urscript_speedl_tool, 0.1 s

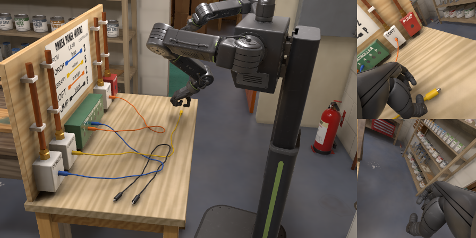R 45 493 1708, -9 99 -8, -64 0 77, 12, tips 14 22 90, 14 57 92, 5 36 62, -8 33 56, -18 33 50. L 37 693 1399, 1 99 12, 99 0 -10, 13, tips 14 -22 90, 14 -57 92, 5 -36 62, -8 -34 55, -18 -33 50. Base. Camera 735, 2 47 88, 100 -4 0

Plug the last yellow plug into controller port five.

speedl(in_tool([0.000, 0.000, 0.000, 0.00, 0.00, 0.00]), a=5) # right
rq_move(216) # right
set_thumb([0.000, 0.000, 0.000]) # right
set_index([0.000, 0.000, 0.000]) # right
set_middle([0.000, 0.000, 0.000]) # right
set_ring([0.000, 0.000, 0.000]) # right
set_little([0.000, 0.000, 0.000]) # right
speedl(in_tool([0.015, -0.003, 0.036, 0.00, 0.00, 0.00]), a=5) # left
rq_move(214) # left
set_thumb([0.000, 0.000, 0.000]) # left
set_index([0.000, 0.000, 0.000]) # left
set_middle([0.000, 0.000, 0.000]) # left
set_ring([0.000, 0.000, 0.000]) # left
set_little([0.000, 0.000, 0.000]) # left
set_base([0.000, 0.000, 0.00])
